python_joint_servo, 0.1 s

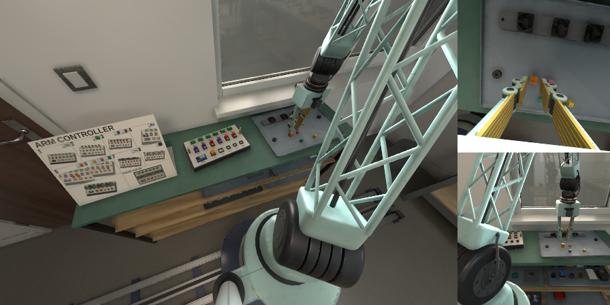R joints 36 29 128 0 23 -38, 502 -340 895, 0 0 -100, 4 -100 0, 32. Torso joints 76. Base. Camera 49 187 1495, 55 -18 -82, -31 -95 0
arm.servo_j([0.624, 0.511, 2.232, -0.002, 0.399, -0.663])
arm.gripper.move(0.032)
torso.move(0.076)
base.move(0.000, 0.000, 0.000)

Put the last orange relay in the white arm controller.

arm.servo_j([0.621, 0.511, 2.233, -0.007, 0.395, -0.655])
